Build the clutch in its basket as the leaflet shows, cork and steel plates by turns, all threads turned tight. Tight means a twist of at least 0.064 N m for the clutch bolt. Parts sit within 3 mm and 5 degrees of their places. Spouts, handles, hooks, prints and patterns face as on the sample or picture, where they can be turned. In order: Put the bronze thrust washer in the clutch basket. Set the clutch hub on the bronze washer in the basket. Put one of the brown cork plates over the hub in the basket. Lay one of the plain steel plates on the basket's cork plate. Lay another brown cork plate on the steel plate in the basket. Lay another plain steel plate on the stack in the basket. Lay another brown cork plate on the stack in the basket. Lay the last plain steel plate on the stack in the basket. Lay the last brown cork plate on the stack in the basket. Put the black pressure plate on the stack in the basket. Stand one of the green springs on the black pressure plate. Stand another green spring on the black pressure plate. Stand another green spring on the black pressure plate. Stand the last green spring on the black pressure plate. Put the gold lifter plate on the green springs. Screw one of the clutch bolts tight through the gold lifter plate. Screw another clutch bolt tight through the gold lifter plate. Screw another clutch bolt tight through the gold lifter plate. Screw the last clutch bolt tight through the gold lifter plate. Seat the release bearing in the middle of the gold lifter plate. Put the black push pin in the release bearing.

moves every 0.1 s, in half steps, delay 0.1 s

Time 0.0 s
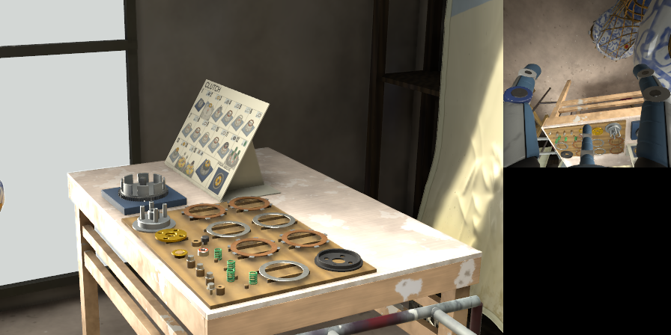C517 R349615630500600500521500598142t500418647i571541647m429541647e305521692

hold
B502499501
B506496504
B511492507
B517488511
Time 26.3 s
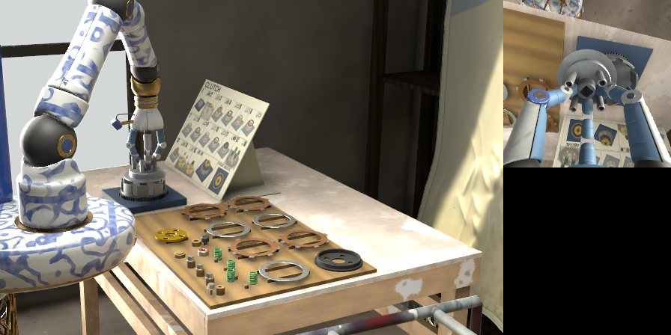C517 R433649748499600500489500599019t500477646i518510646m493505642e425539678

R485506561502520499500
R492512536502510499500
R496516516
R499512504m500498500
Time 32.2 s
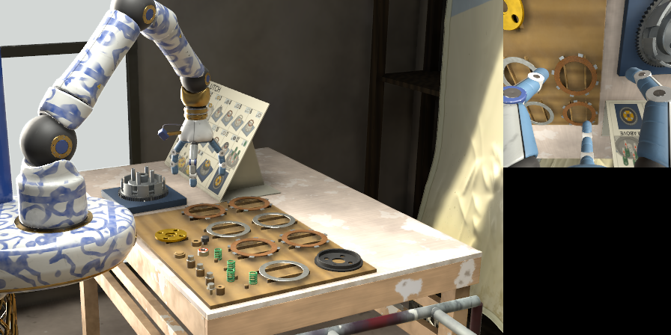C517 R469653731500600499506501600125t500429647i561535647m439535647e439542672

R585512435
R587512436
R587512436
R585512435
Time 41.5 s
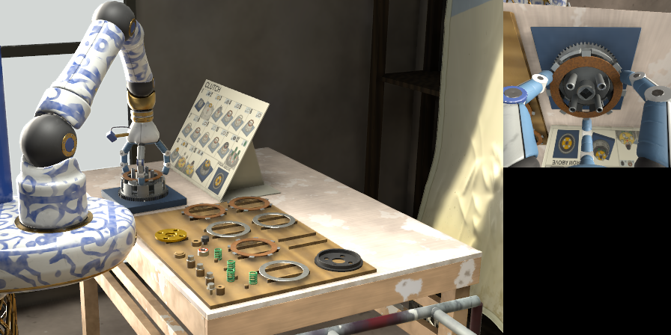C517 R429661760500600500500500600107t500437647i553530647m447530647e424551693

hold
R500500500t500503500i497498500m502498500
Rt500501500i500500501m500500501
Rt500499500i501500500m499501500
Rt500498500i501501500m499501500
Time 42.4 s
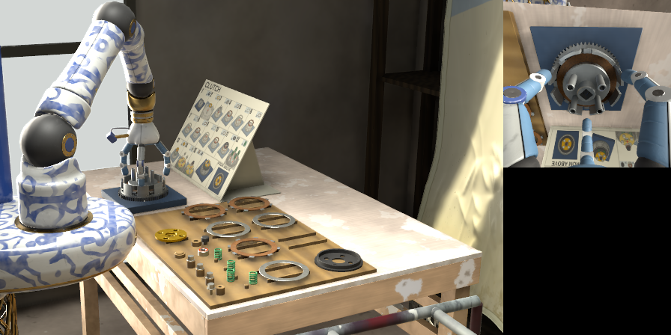C517 R429662760501600500500500600116t500432647i557532647m444532647e424552693

Rt500501500
Ri500501500
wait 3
R500486500
R501470498
R507454489
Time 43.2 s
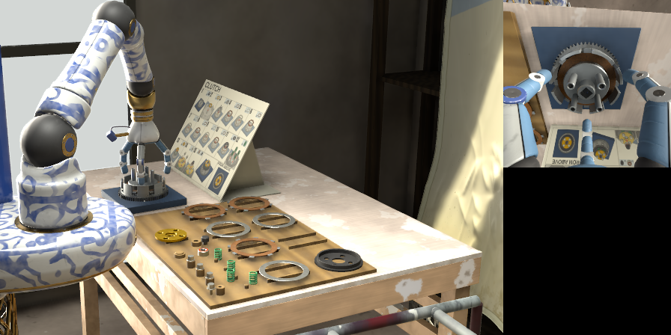C517 R429660760501600500500500600116t500433647i558533647m443533647e424551693

R515446475t500499500i501501500m498501500
R535460450
R553482426t500499500
R563496412t500499500
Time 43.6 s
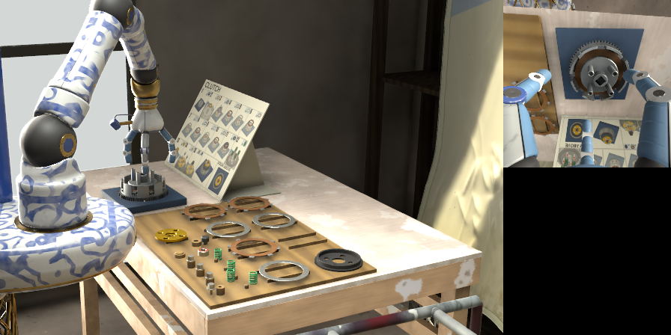C517 R434651752501600501500499600118t500433647i558534647m441534647e424544685

R567500409498502501500
R569504408
R568508407
R566510407
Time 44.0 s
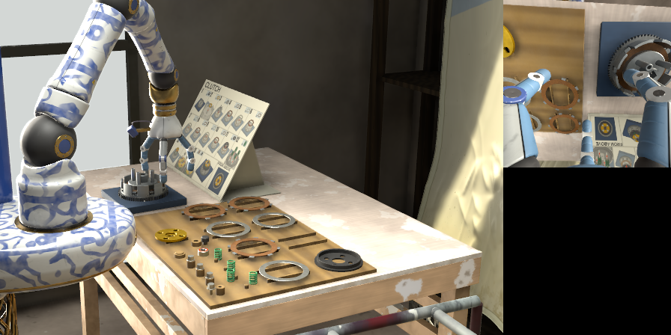C517 R449652733500600501501499600119t500432647i558534647m441534647e429538673

R565510410
R567510409
R567510409
R567510409
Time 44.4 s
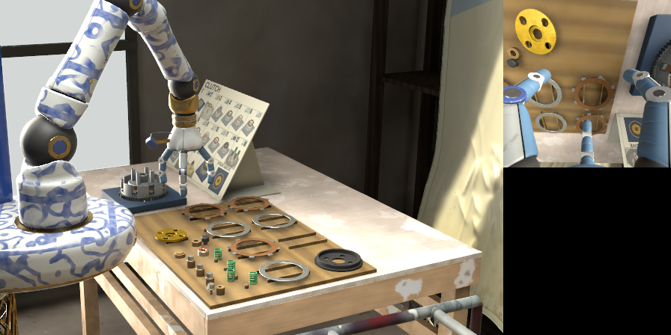C517 R463654713500600500501500600119t500432647i558534647m441534647e433534663

R565510410
R565510410
R567510409
R566512407
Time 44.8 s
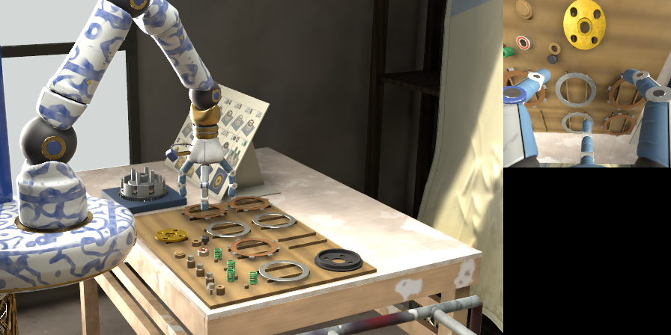C517 R477656694500600500500500600119t500432647i558534647m441534647e438533654

R566512407500502500500
R567510409
R567510409
R565510410
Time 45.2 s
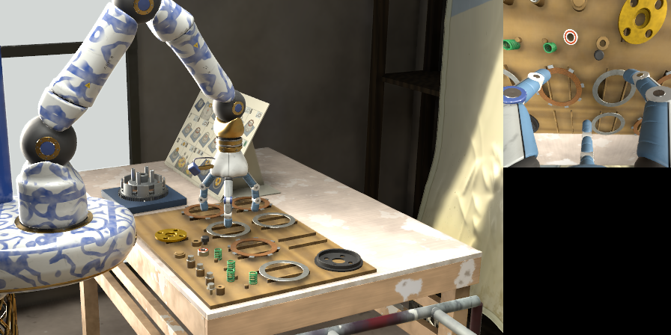C517 R491658674500600501501499600119t500432647i558534647m441534647e444535645

R565510410
R567510409
R567510409
R565510410
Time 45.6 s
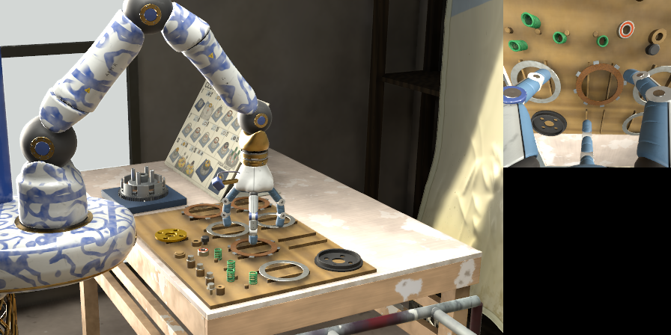C517 R505661654500600501501499600119t500432647i558534647m441534647e451539635

R563510412
R555514425
R543518441
R525522465
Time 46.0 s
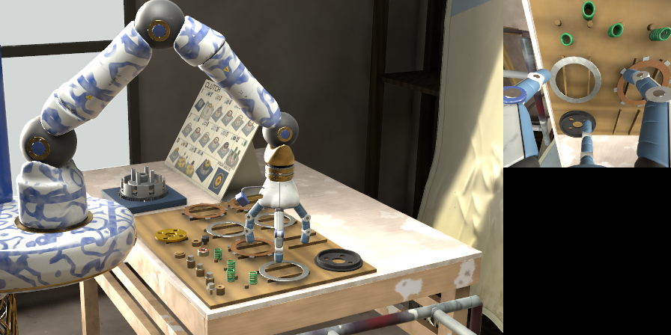C517 R517664637500600501501499600119t500432647i558534647m441534647e457545626

R512524484
R503518497
hold
hold
